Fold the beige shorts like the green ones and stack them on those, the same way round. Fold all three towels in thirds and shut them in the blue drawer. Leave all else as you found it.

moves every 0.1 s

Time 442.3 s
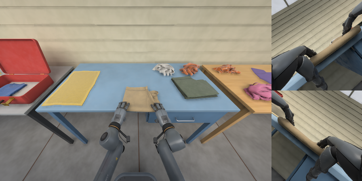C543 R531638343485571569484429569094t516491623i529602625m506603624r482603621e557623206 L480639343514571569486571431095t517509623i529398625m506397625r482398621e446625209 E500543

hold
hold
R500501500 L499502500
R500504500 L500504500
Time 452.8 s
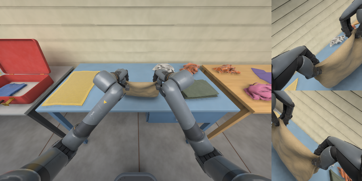C543 R529591370490591540477459588004t517532624i524552625m506553625r487548621e575618273 L481593369510591541479542412003t517468624i524448625m506448626r487452621e421615278 E500543

hold
hold
Re504499500 L500499500
R500496500e504495500 L500496500e498494502
R500490500e502490500 L500490500e498488502
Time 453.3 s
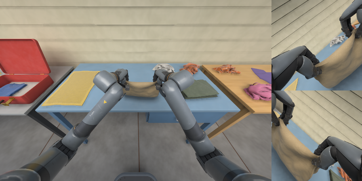C543 R529591370490591540477459588004t517532624i524552625m506553625r487548621e576618273 L481592370510591541479542412003t517468624i524448625m506448626r487452621e421614278 E500543

R500484499e500484499 L499483499e499483501
R500478499e500480500 L499478499e500479502
R500473499e500477503 L500473499e501477504
R500474499e500478503 L500475499i498520491e501477504
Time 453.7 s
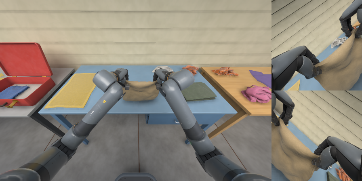C543 R529590370490591540477458588004t517532624i524552625m506553625r487548621e576618274 L481591370510591541479542412003t517468624i524448625m506448626r487452621e421614279 E500543

R500477500500500500500e500479501 L500478500e501478502
R500480500e500480500 L500480500t504467486e501479501
R500479499e500480500 L500479499e501479501
R500480499e500480499 L500480499e500480500
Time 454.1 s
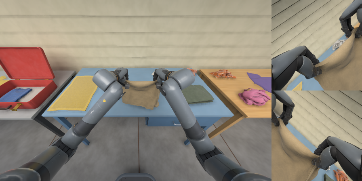C543 R529589370490591540477458588004t517532624i524552625m506553625r487548621e576617274 L481591370510591541479542412003t517468624i524448625m506449626r487452621e421614279 E500543

R500480500e500480499 L500480499e500479500
R500480500e500480499 L500480500e500479501
R500480499e500480499 L500479500e501479501
R500479499e501480500 L500479499e501479501
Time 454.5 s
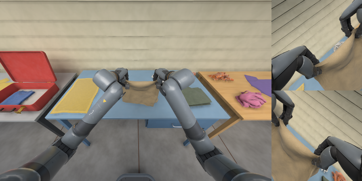C543 R529590370490591540477458588004t517532624i524552625m506553625r487548621e576618274 L481591370510591541479542412003t517468624i524448625m506449626r487452621e421614279 E500543

R500479499e501479500 L500479499e500479501
R500480500e500480500 L500480499e500479501
R500480500e500480500 L499480500e500480501
R500482500e500481499 L499482500e500481499
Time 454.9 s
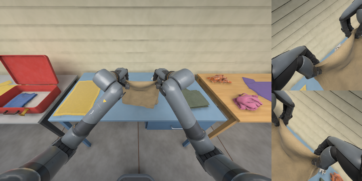C543 R529590370490591540477458588004t517532624i524552625m506553625r487548621e576617274 L481591370510591541479542412003t517468624i524448625m506449626r487452621e421614279 E500543

R500487499e500483495 L500487500e500483497
R500494499e500491496 L500494499e500490498
hold
hold
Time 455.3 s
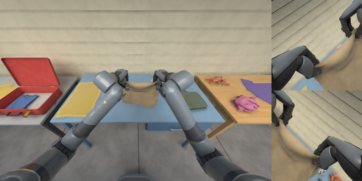C543 R529592370490591540477458588004t517532624i524552625m506553625r487548621e576618273 L481593370510591541479542412003t517468624i524448625m506449626r487452621e420614278 E500543

L500498500
hold
hold
hold
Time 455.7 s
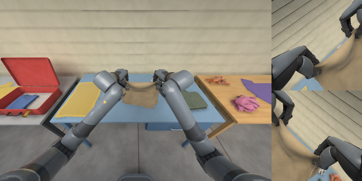C543 R529591370490591540477458588004t517532624i524552625m506553625r487548621e576618273 L481593369510591541479542412003t517468624i524448625m506449626r487452621e421614278 E500543

hold
hold
hold
hold
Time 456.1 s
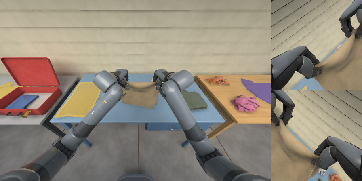C543 R529591370490591540477458588004t517532624i524552625m506553625r487548621e576618273 L481593369510591541479542412003t517468624i524448625m506449626r487452621e421614278 E500543

hold
hold
hold
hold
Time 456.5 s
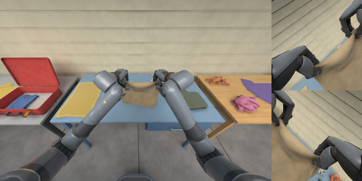C543 R529591370490591540477458588004t517532624i524552625m506553625r487548621e576618273 L481592370510591541479542412003t517468624i524448625m506449626r487452621e421614278 E500543

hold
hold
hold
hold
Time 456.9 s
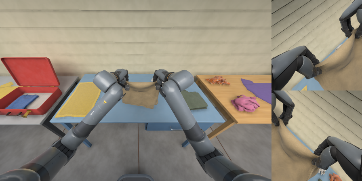C543 R529591370490591540477458588004t517532624i524552625m506553625r487548621e576618273 L481592370510591541479542412003t517468624i524448625m506449626r487452621e421614278 E500543

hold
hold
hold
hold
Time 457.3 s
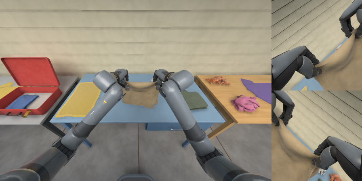C543 R529591370490591540477458588004t517532624i524552625m506553625r487548621e576618273 L481592370510591541479542412003t517468624i524448625m506449626r487452621e421614278 E500543

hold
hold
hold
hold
